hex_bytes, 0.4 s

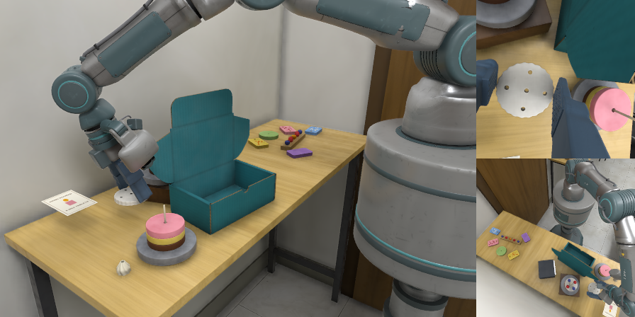R -202 358 695, 35 93 14, 64 -13 -75, 71. Camera 434, 0 37 93, 100 -1 0

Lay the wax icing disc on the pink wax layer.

7A2ACB57C83A80D77C423
